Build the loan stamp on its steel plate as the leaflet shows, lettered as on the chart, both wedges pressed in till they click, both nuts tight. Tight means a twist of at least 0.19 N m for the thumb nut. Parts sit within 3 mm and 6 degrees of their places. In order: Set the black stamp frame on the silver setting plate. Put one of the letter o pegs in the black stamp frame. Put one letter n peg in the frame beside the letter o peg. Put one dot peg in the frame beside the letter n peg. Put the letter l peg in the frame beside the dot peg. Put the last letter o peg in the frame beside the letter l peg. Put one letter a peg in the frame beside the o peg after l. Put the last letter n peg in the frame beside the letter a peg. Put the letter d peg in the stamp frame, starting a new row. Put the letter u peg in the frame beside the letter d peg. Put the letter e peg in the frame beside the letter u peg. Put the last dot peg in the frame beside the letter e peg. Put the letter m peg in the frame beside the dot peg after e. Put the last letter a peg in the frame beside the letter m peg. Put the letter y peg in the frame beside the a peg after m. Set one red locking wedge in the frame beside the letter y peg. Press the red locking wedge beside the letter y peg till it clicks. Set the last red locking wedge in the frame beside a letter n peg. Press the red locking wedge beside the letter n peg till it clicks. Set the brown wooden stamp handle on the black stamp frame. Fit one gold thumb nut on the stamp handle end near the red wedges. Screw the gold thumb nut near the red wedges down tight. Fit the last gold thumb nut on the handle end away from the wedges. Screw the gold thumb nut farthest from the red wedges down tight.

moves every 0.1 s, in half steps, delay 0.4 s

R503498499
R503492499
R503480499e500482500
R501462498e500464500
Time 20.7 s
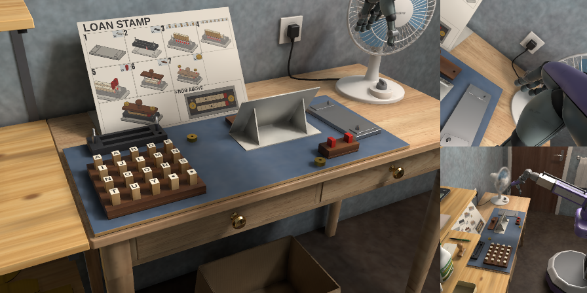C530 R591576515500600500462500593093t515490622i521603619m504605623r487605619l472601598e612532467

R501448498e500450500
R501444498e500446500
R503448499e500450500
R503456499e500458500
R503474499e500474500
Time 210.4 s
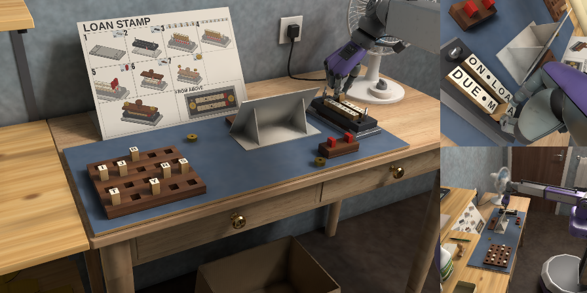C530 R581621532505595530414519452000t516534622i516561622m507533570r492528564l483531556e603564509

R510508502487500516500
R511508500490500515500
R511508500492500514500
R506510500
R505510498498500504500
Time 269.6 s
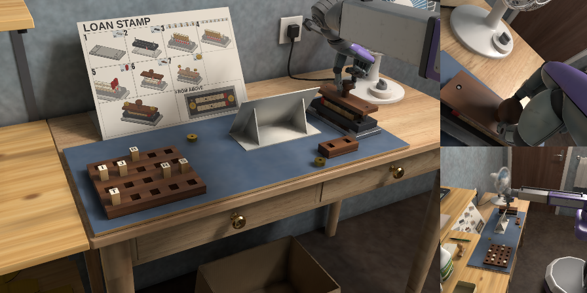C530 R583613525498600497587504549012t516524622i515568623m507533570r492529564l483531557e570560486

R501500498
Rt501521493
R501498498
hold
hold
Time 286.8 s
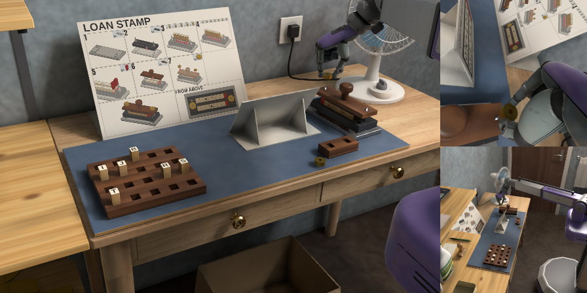C530 R573611541500600500401500516004t515529622i516564622m507532571r492528565l483531556e602559515

R501510498
hold
hold
hold
R501500498
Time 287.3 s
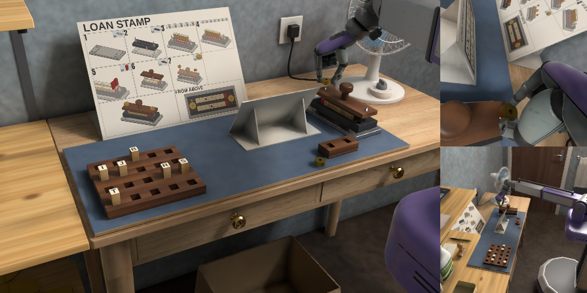C530 R573615541500600500401500516004t515529622i516564622m507532571r492528565l483531556e602563516

R501504498
R501506498
R501506498
R501504498
R501504498
R501498498
hold
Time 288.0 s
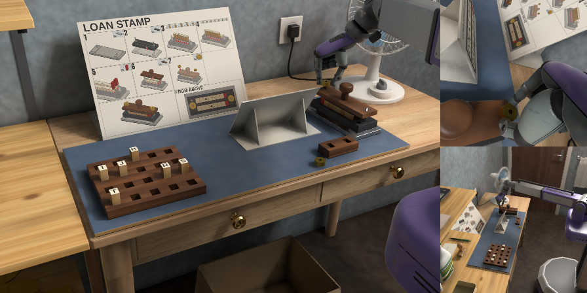C530 R573617541500600500401500516004t515529622i516564622m507532571r492528565l483531556e602564516

hold
hold
hold
hold
hold
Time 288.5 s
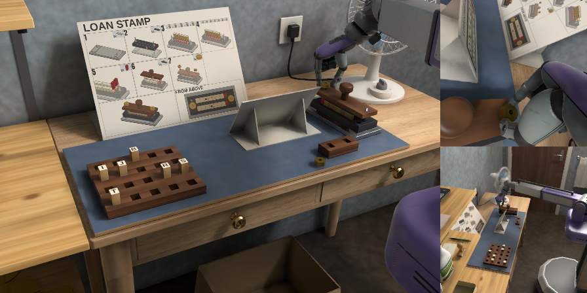C530 R573618541500600500401500516004t514529622i516564622m507532571r492528565l483531556e602565516

R501496498502512501500
R501496498502528501500
R501496498500538500500t502512497i502490498m500501499r500501498
R500496500500540500500
R500496500500540500500
R500498500502542501500
R501498498503566499500t503511497
R501498498501594498500
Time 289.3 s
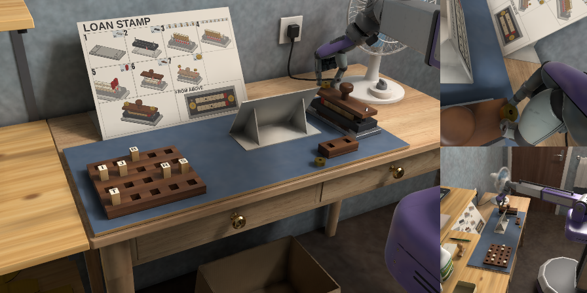C530 R573618541500600500406500534004t514529622i516564622m507532570r492528565l483531556e601565510

R501498498500612500500
R503498499502616501500
R503496499503614499500
R501496498503616499500
R501498498503616499500
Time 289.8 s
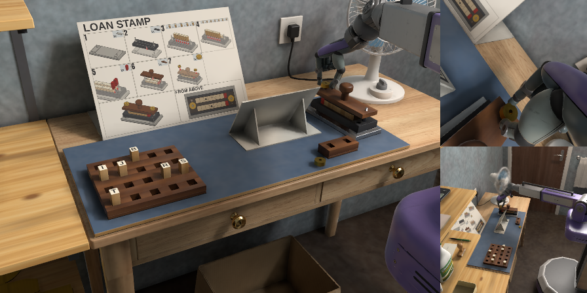C530 R573618542500600500432501573004t514529622i516564623m507533570r492529564l483531556e596565499

R501498498501618498500
R503498499499622497500t504510497
R503496499500622496500
R501496498500622496500
R501498498499622497500
